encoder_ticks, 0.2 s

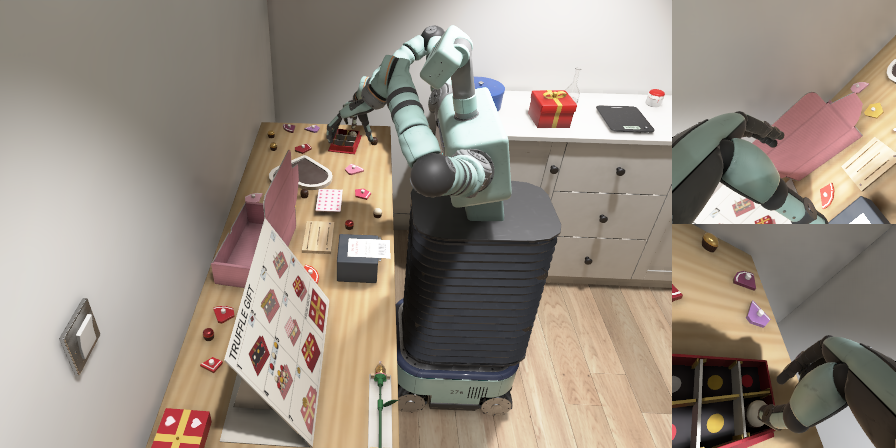R joints 44 113 -49 131 79 -82 133, 414 -462 866, 0 0 -100, 58 -82 0, 17, tips 13 18 104, 13 59 105, 5 36 58. L joints 131 88 -63 125 144 -120 109, 398 202 1173, 0 0 -100, -100 0 0, 81, tips 13 10 103, 18 -89 104, 3 -90 105. Torso joints 163. Base. Camera 379 1472 1874, 4 -79 -61, -100 -5 0
2547,3335,1488,3542,2947,1113,3557,17,13,18,104,13,59,105,5,36,58,3535,3052,1336,3466,3690,684,3291,81,13,10,103,18,-89,104,3,-90,105,163,0,0,2048

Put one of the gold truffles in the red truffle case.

2603,3224,1538,3468,3035,958,3558,16,13,19,104,13,60,105,5,36,61,3534,3050,1336,3464,3688,685,3290,81,13,10,103,18,-89,104,3,-90,105,163,0,0,2048
